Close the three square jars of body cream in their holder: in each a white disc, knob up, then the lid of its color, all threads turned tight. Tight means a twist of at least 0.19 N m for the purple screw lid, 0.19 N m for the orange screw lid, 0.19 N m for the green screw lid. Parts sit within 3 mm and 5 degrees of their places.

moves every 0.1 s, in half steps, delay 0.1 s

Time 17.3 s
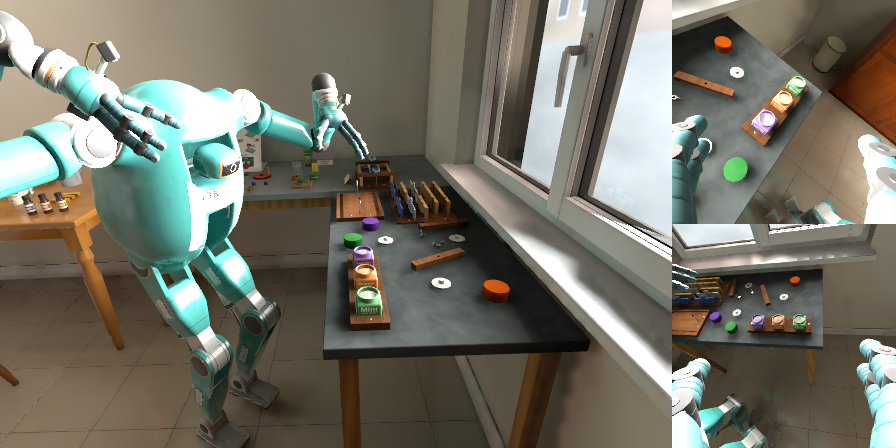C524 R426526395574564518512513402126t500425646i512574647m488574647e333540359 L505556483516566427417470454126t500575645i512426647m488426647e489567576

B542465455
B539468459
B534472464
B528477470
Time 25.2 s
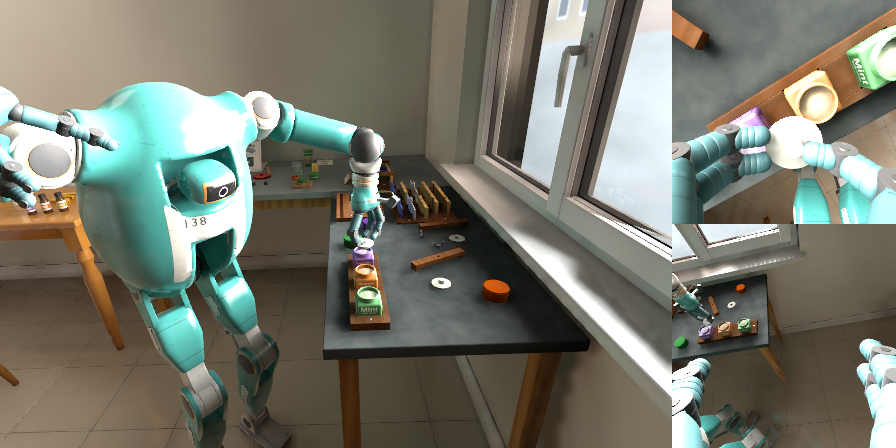C524 R417526358577564503493513401126t500425646i512574647m488574647e320540341 L513607445497600496442495419022t500522629i512482631m488483631e519561520

L498542460
L499538478
L499530493
L500522500
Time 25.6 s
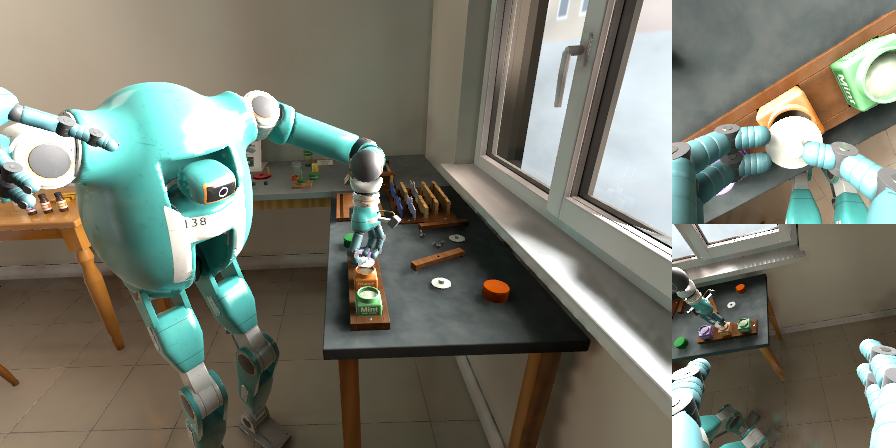C524 R417526358576564503493513401126t500425646i512574647m488574647e320540341 L513615437497600496442495419022t500522629i512482631m488483631e518566514

L500514500
L501510498
hold
hold
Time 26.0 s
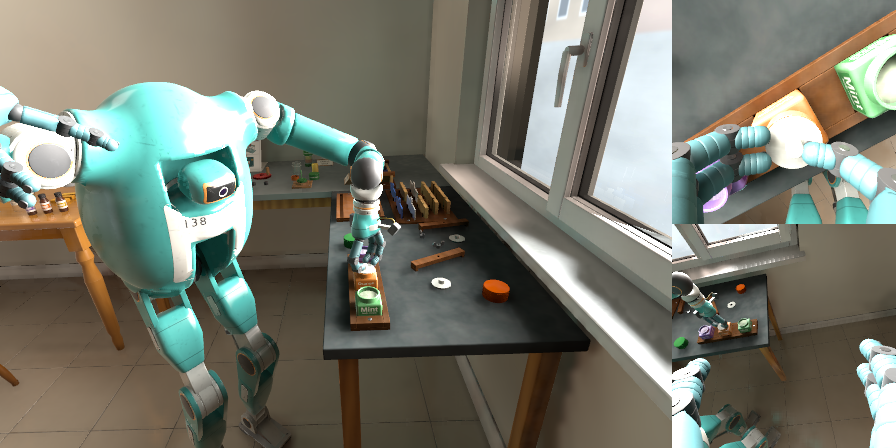C524 R417526358577564503493513401126t500425646i512574647m488574647e320540341 L513618437497600496442495419022t500522629i512482630m488483630e517567514

Lt500498500m500501499
L498502499499498502500t500499500i500501500m500501500
Lt500501500i500499500m500499500
L500500500500498500500t500502500i500498500m500498500
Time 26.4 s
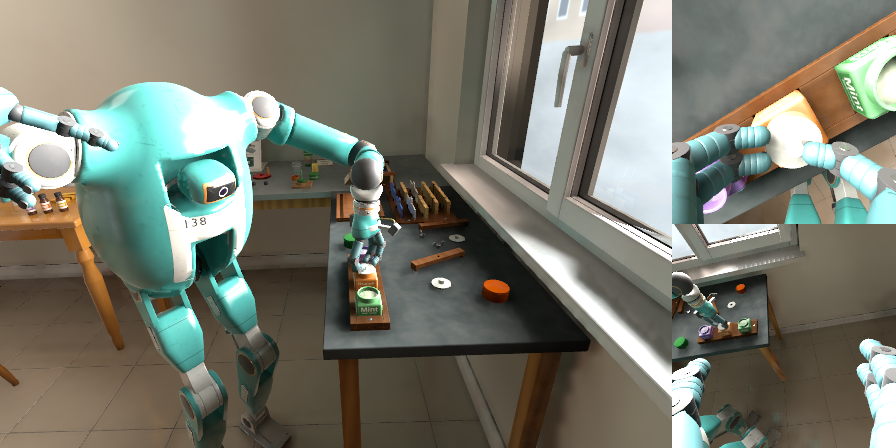C524 R417526358577564503493513401126t500425646i512574647m488574647e320540341 L513618437497600495443495418023t500523629i512481630m488483630e517567514

L499496502t500504500i500496500m500496500
L500488500t500505499i500495500m500495500
L506466501497500497500t500507501i500491500m500490500
L516452503494502493500t500504501
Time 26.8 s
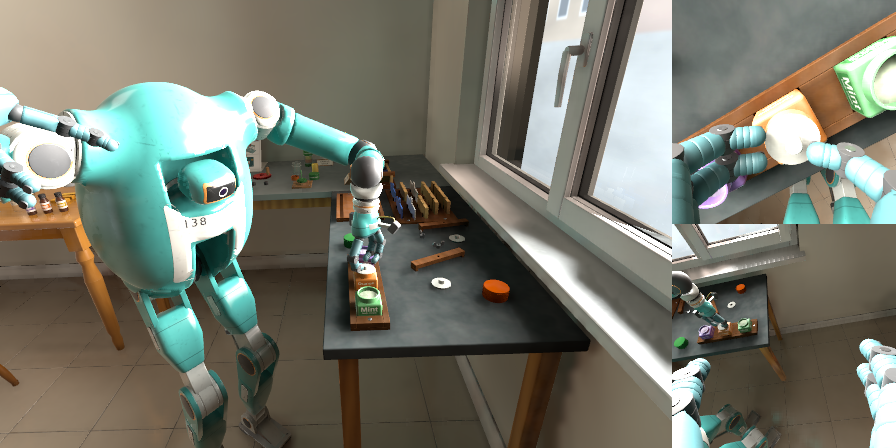C524 R417526358577564503493513401126t500425646i512574647m488574647e320540341 L513614437498600495443495418034t500528629i512476630m488477630e518566515

L542462508485506480500
L568480510475512467500
L587498512472516459500
L599512513473518457500
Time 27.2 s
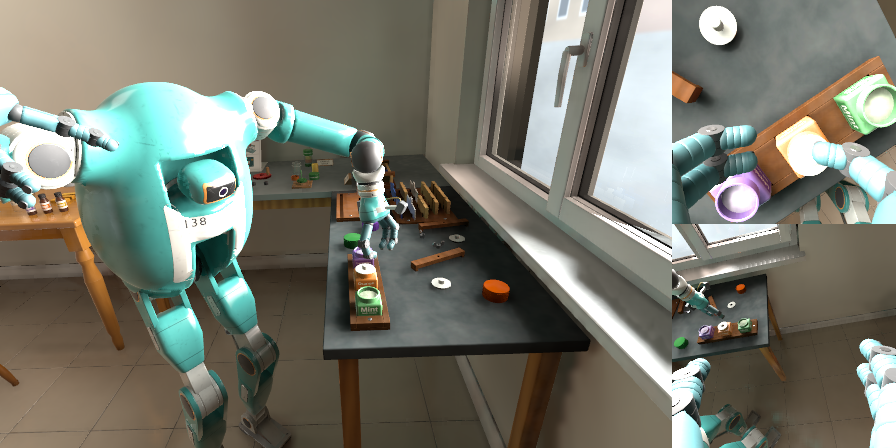C524 R417526358577564503493513401126t500425646i512574647m488574647e320540341 L527609439518596479436495424042t500530630i512471630m488472630e517560526

L608520513479518463500
L608524513486518468500
L589522511493514477500
L562516508498510486500
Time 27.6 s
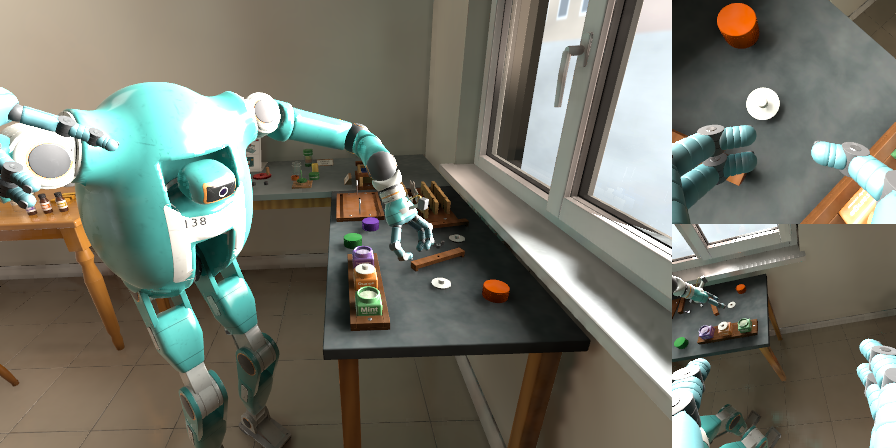C524 R417526358577564503493513401126t500425646i512574647m488574647e320540341 L549614441536587465426503433042t500530630i512471630m488471630e514557535

L533508504
hold
L500502500498500499500
hold
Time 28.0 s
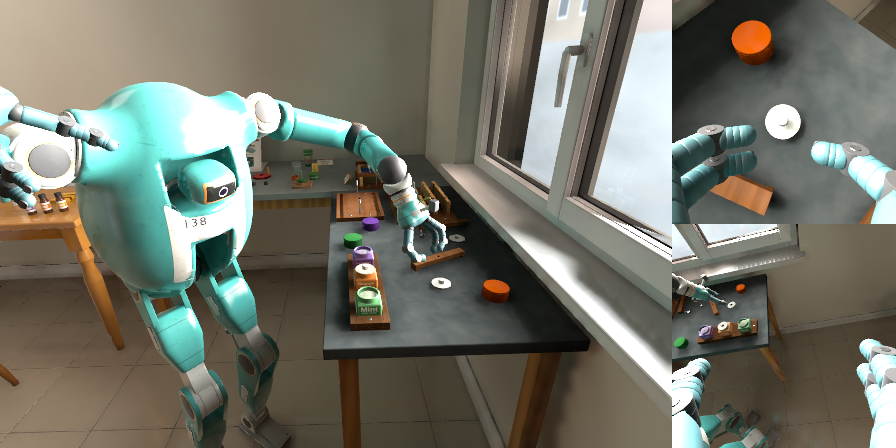C524 R417526358577564503493513401126t500425646i512574647m488574647e320540341 L554615442538585463425505434042t500530630i512471630m488471630e514557535

hold
L506508496507500510500t500498500
L512516492515500520500t500496499i500502500m500502500
L518522488523500528500t500498500
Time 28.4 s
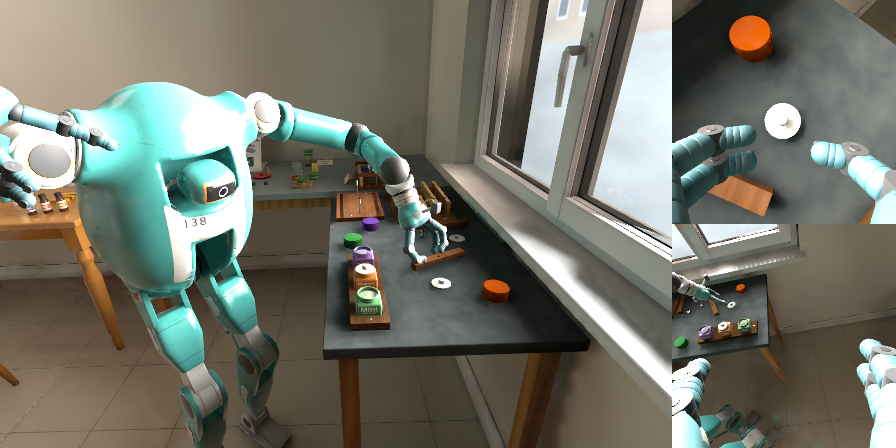C524 R417526358577564503493513401126t500425646i512574647m488574647e320540341 L555617441532589468424503435040t500528630i512471630m488472630e516558531

L521528487527502534500t500498500
L521530487528502536500t500497499i500503499m500503499
L521532487529502534500t500501500i500501500m500500501
L518536488527502529500m500499500
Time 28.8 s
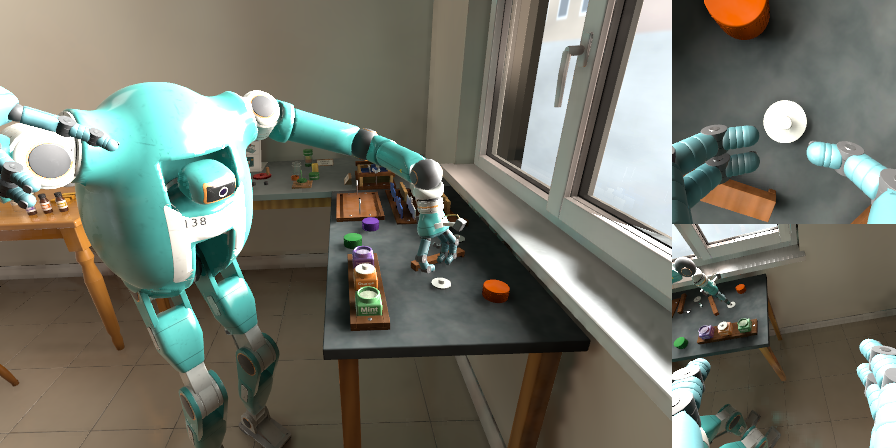C524 R417526358576564503493513401126t500425646i512574647m488574647e320540341 L559623439507599487424497436035t500526629i512474630m488474630e521559513

L515538491520500524500m500499500
L509534495
L503526499503500503500
L501516503
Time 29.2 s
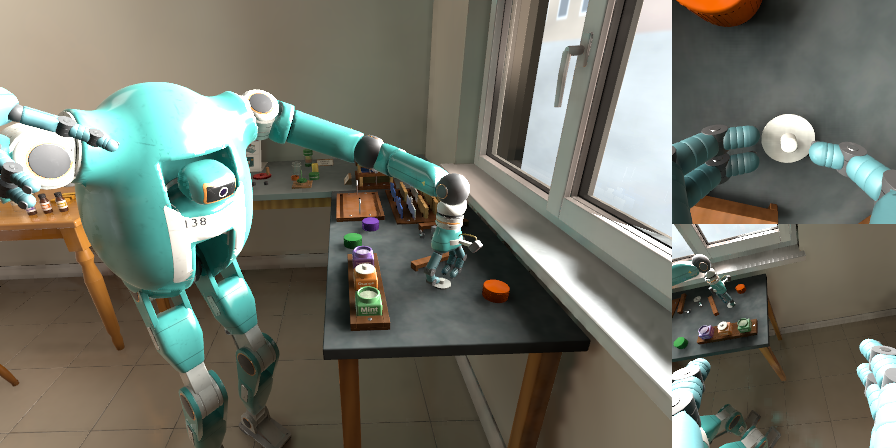C524 R417526358576564503493513401126t500425646i512574647m488574647e320540341 L561631438495600496424494436038t500528630i512474630m488473630e522562501

L502510501
L500506500
hold
hold
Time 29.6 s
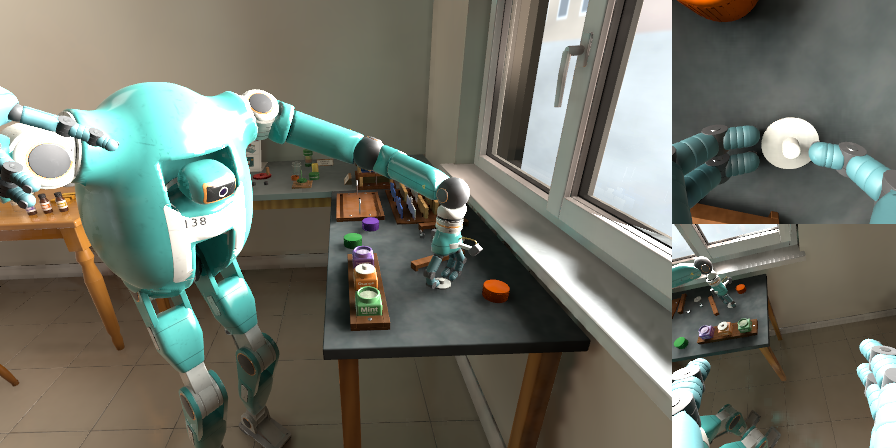C524 R417526358577564503493513401126t500425646i512574647m488574647e320540341 L561632438496600496424494436037t500528629i512474630m488473630e522562501

L502502501501498498500t500495500i500504500m500504500
L504502500t500488500i500512500m500512500
L503502499500498500500i500512500
Lt500492501i500505500m500511500
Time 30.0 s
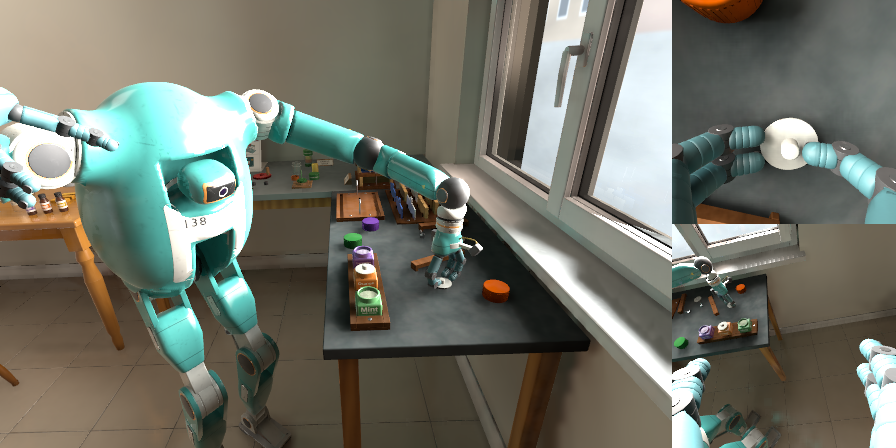C524 R417526358577564503493513401126t500425646i512574647m488574647e320540341 L561631438496600496424495435022t500520629i512481631m488481631e522562501

L500500500t500504499i500499499m500499499
L499496502500498500500t500502498i500501498m500501498
L498472499
L493442497500500500500t500497499i500503500m500503500
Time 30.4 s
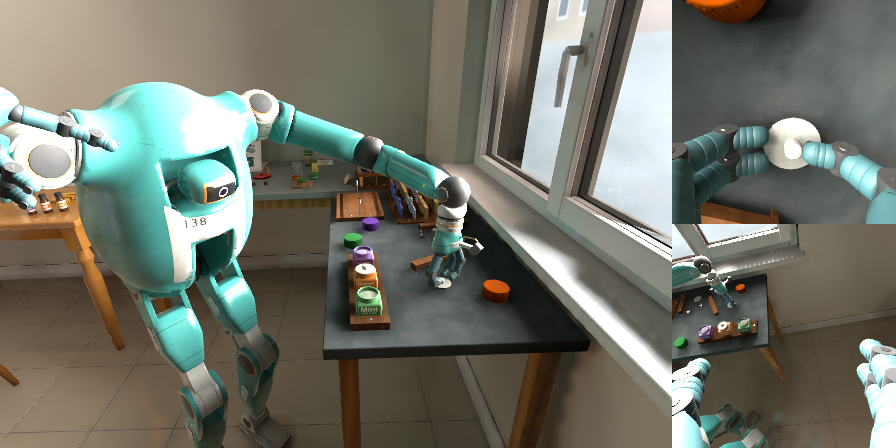C524 R417526358576564503493513401126t500425646i512574647m488574647e320540341 L561629438496600496425495434024t500523629i512481630m488481630e522561502

L467424486500506500500e506478511
L435424474502510501500i500503500
L410438465502514501500t500497499m500503499
L396458459500518500500i500504499
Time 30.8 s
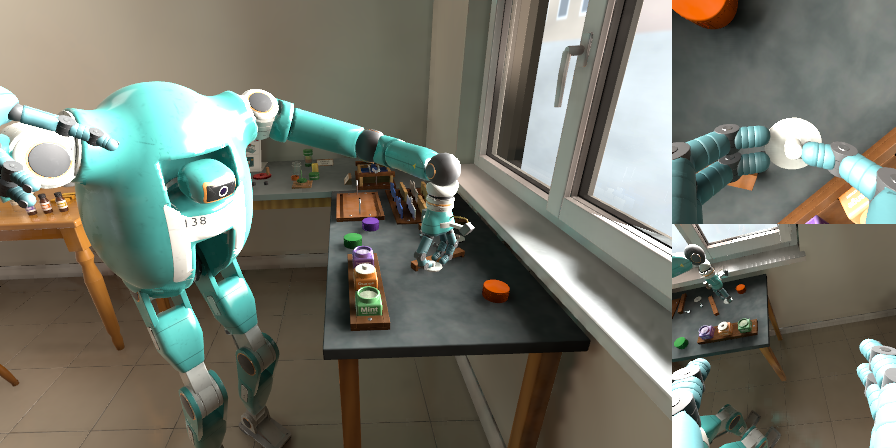C524 R417526358577564503493513401126t500425646i512574647m488574647e320540341 L549614433496600497421495439023t500522629i512482631m488482631e523557504

L389472454500518500500
L395480456499516502500
L415486465501514503500
L441492476501510503500
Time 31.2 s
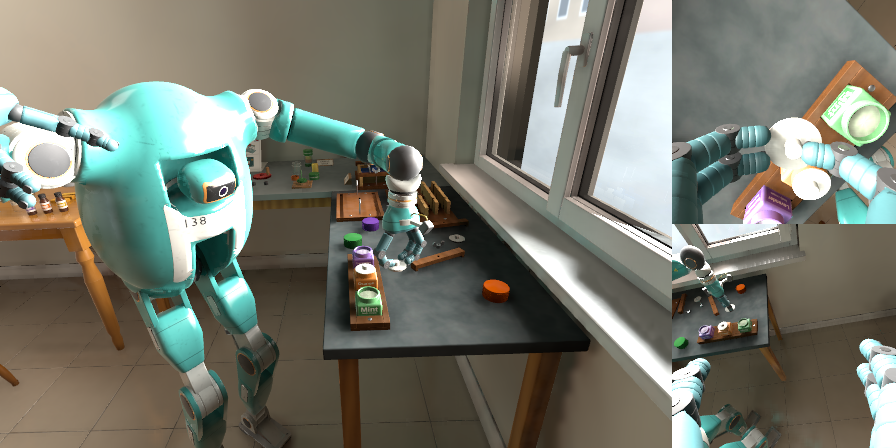C524 R417526358577564503493513401126t500425646i512574647m488574647e320540341 L526609424496600497414495449022t500522629i512482631m488482631e523558499

L470496489
L490500498500502500500
L500500500
hold
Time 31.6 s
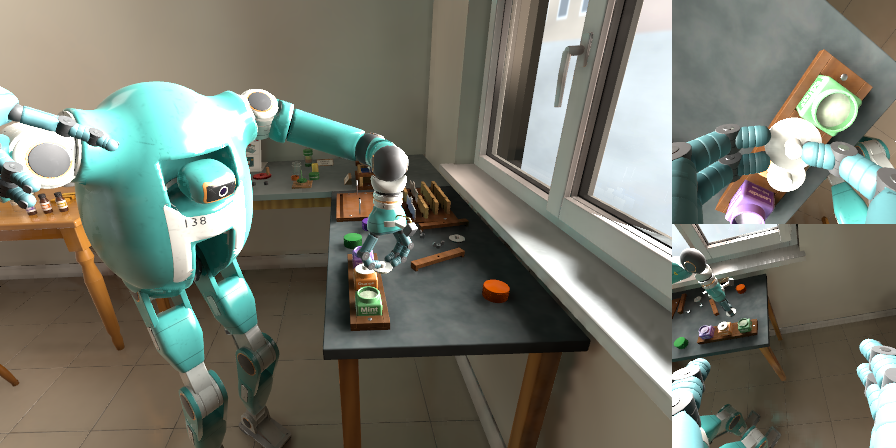C524 R417526358577564503493513401126t500425646i512574647m488574647e320540341 L523608422496600498413495451022t500522629i512482631m488482631e523559498

L499500497
L490504487
L478510475
L465516465
L460520461e487524459
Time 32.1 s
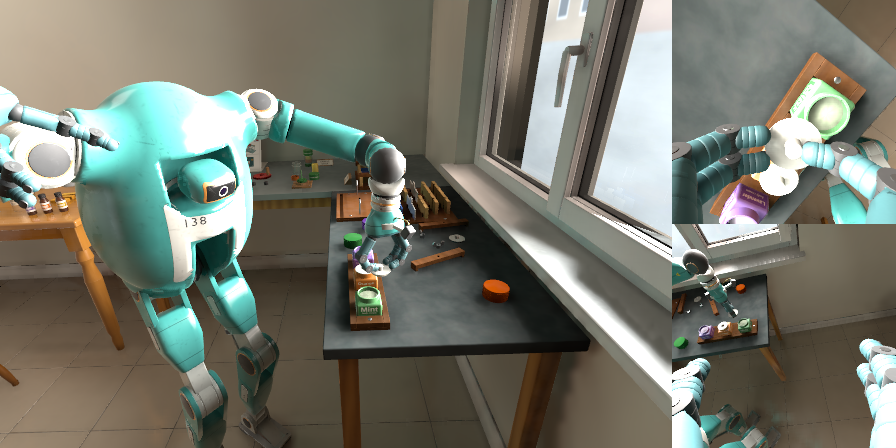C524 R417526358577564503493513401126t500425646i512574647m488574647e320540341 L519610418496600498413495451022t500522629i512482631m488482631e522560493

L471526467
L482530481
L492526492
L498520499
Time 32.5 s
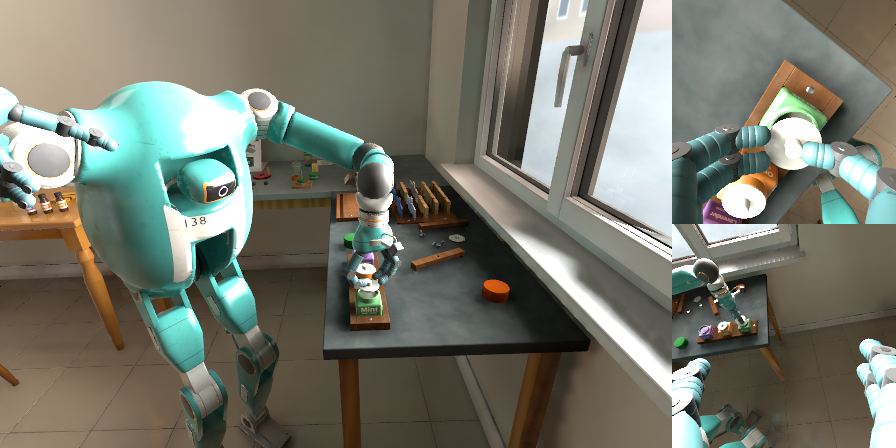C524 R417526358576564503493513401126t500425646i512574647m488574647e320540341 L513615413496600498413495451022t500522629i512482631m488482631e520565488

L500516500
L500512500
hold
hold
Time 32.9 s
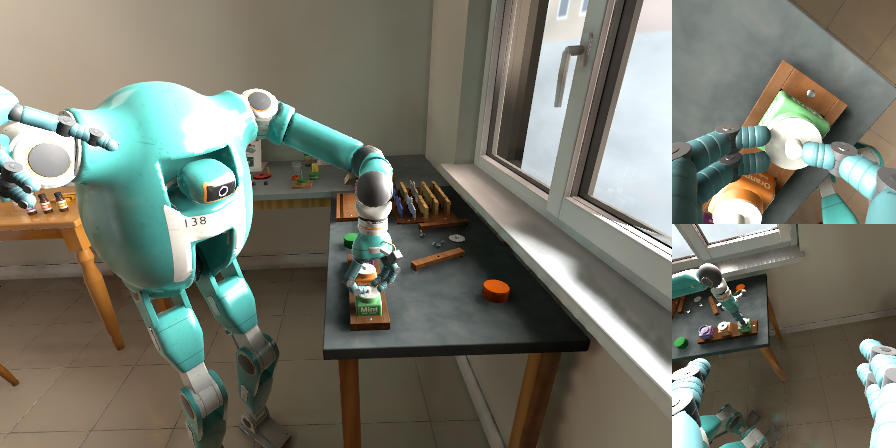C524 R417526358577564503493513401126t500425646i512574647m488574647e320540341 L514618413496600498413495451022t500522629i512482631m488482631e519565488

Lt500499500i500502499m500501499
L500504500499498502500t500499500i500500501m500500501
Lt500501500i500498500m500498500
L499502502t500503499i500497500m500497500
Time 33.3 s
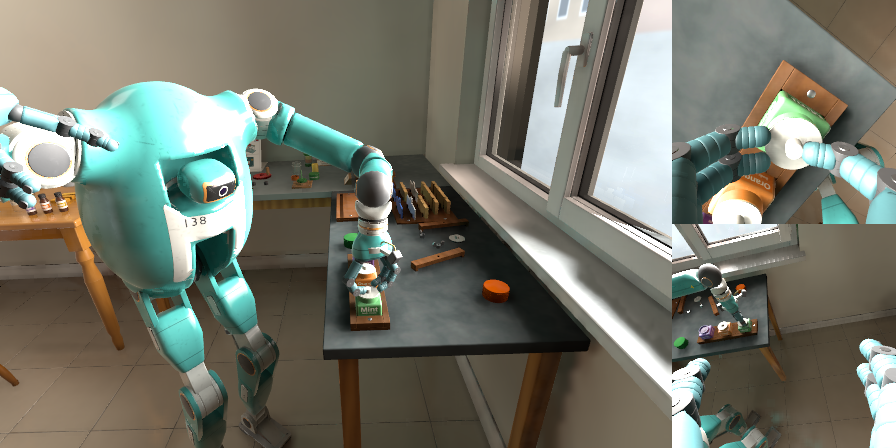C524 R417526358577564503493513401126t500425646i512574647m488574647e320540341 L514618413496600497413495451023t500522629i512482631m488482631e519566489

L499496502500498500500t500504500i500495500m500495500
L499488502t500508500i500489500m500489500
L503468503500496500500t500506501
L510454513499492497500i500494500m500494500
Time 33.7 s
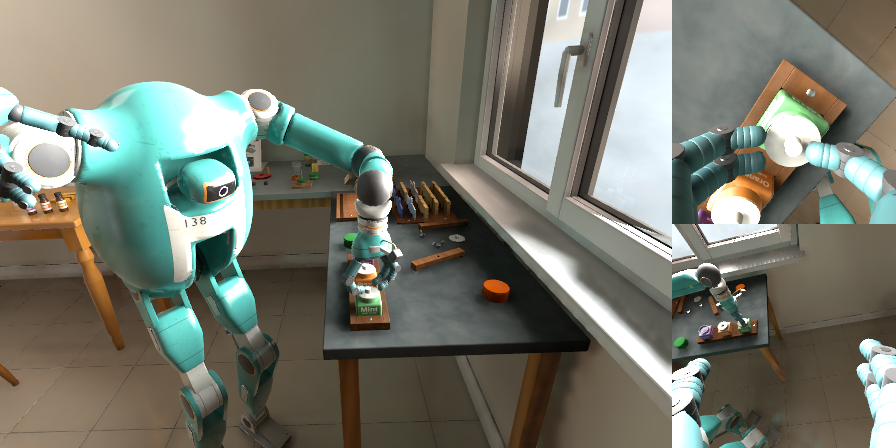C524 R417526358577564503493513401126t500425646i512574647m488574647e320540341 L513616413496600497414495450037t500528629i512475631m488475630e520564489

L532456542497476488500
L554470572494458480500
L566486588491448476500t500499500
L569494591488446477500e494490604
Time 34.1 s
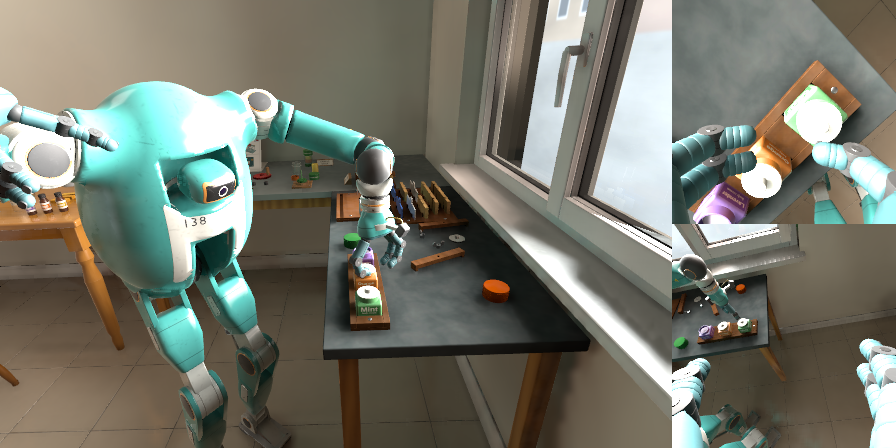C524 R417526358577564503493513401126t500425646i512574647m488574647e320540341 L522608424507600494427501432042t500531629i512471630m488471630e522559504

L569500591485446478500
L569502591484446478500
L571502592480448480500
L571506592479450484500
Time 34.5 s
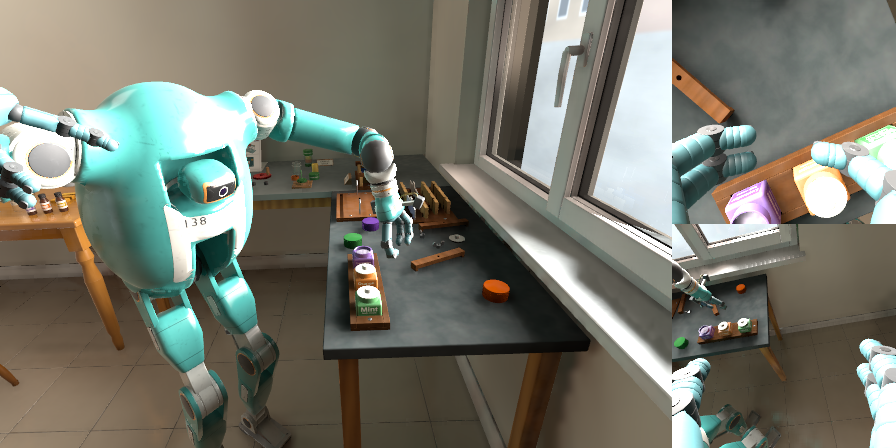C524 R417526358577564503493513401126t500425646i512574647m488574647e320540341 L538608444527596489461501408042t500530629i512471630m488471630e518556528

L569508591478450486500
L571510592477450488500
L572510590475450491500
L572512590474452495500
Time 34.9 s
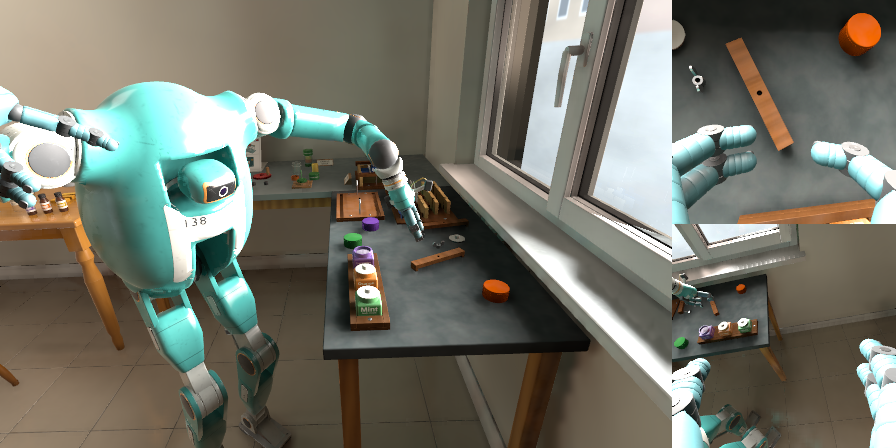C524 R417526358577564503493513401126t500425646i512574647m488574647e320540341 L554609464541590486497486401042t500530629i512471631m488471630e510548546

L572514590473452497500
L572516590473452497500e463492545
L568516589472454499500e468502534
L563518585473458501500e470510528
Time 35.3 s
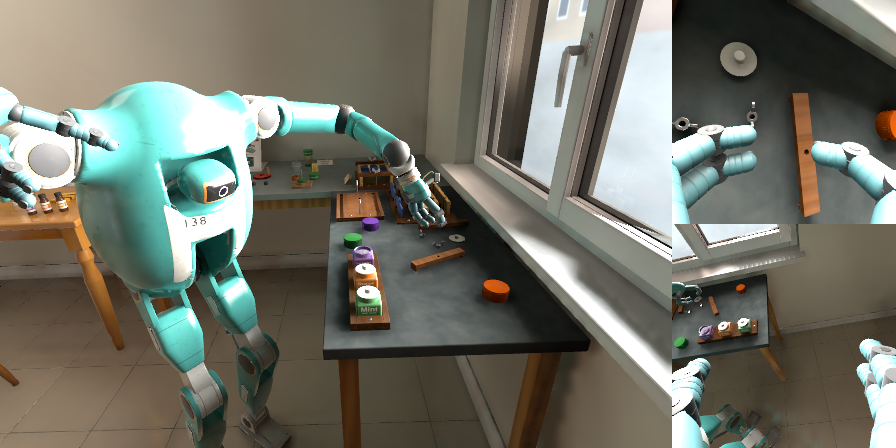C524 R417526358577564503493513401126t500425646i512574647m488574647e320540341 L570612484548586484532466411042t500530629i512471631m488471630e502545556

L552514566480468500500
L537510545487478501500
L519504521494488499500
hold
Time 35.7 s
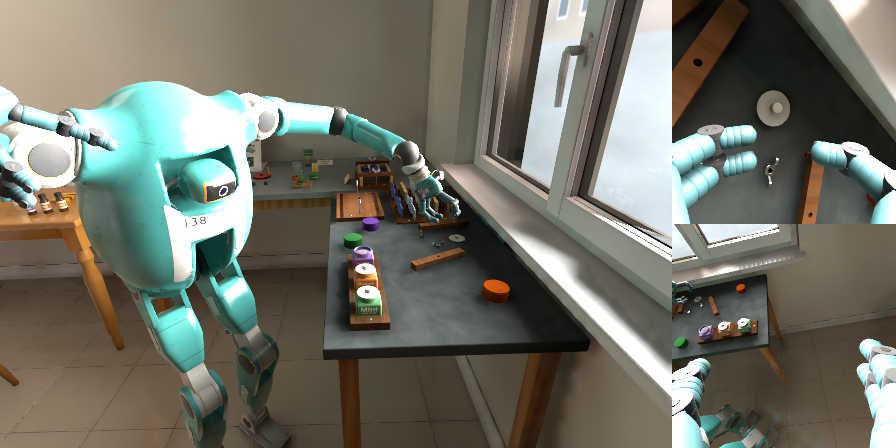C524 R417526358577564503493513401126t500425646i512574647m488574647e320540341 L580615497551584483550455426042t500530629i512471631m488471630e499547558

L498500499
L498500499500500500500
L500502500501500503500
L506508501504500511500t500498500i500502500m500502500
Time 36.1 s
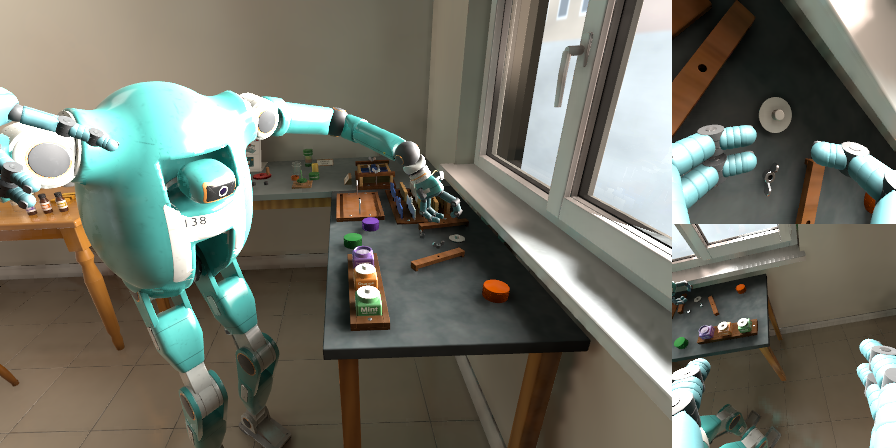C524 R417526358577564503493513401126t500425646i512574647m488574647e320540341 L580615497551584483551455426042t500530629i512471631m488471630e499547558

L513516501506500520500
L517522501508500532500
L520528500509500539500t500501500i500500501m500500501
L522530499510502542500t500499500i500502500m500501500
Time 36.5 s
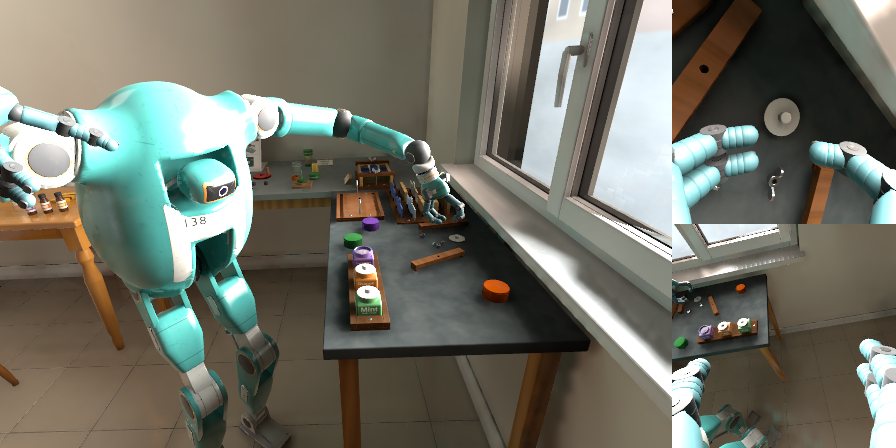C524 R417526358577564503493513401126t500425646i512574647m488574647e320540341 L582619498535593488558469425038t500528629i512473630m488473630e507550549

L522532499510502542500t500499500i500501500
L518534499508500536500
L514538498508500527500
L507532499505500513500
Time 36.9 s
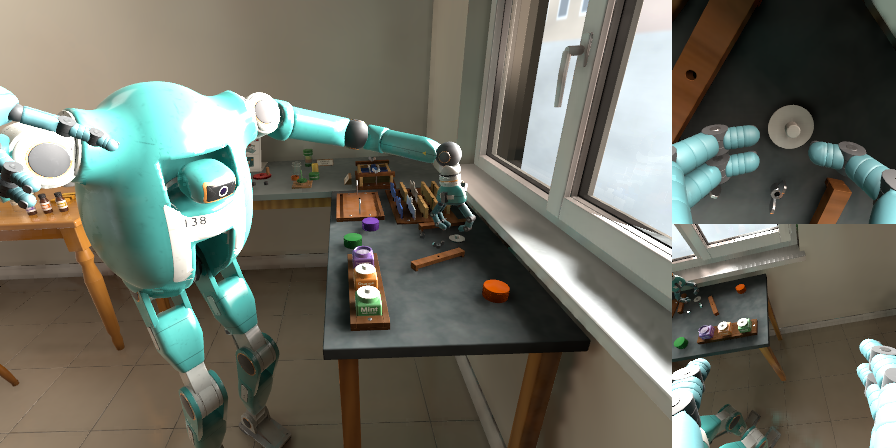C524 R417526358576564503493513401126t500425646i512574647m488574647e320540341 L586627497507600494563491423037t500528629i512473631m488473631e516557531

L502524501503500503500
L501518503t500501500
L502512501
hold
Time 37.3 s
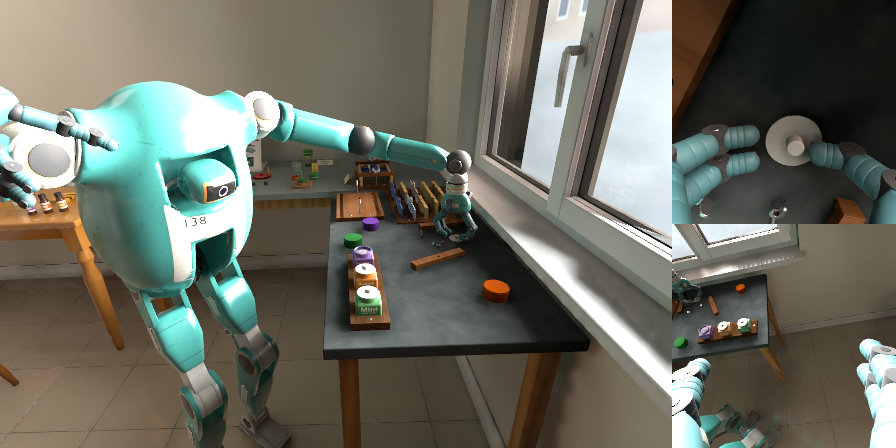C524 R417526358577564503493513401126t500425646i512574647m488574647e320540341 L586631497503600496563495422037t500528629i512473631m488473630e517558527

hold
hold
L502502501t500492501i500509500m500508500
L503502499500498500500t500488501i500512500m500512500
Li500512500m500512500
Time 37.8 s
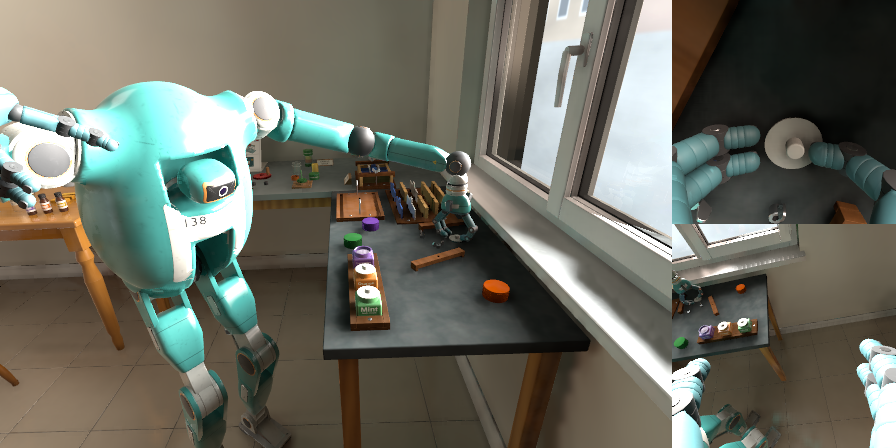C524 R417526358577564503493513401126t500425646i512574647m488574647e320540341 L587632497504600496563495423029t500524629i512477631m488477631e517558527

L500504500t500495500i500499499m500505500
L500504500499498502500t500503499i500501499m500500499
L500498500t500502498i500502498m500501498
L500476500500498500500
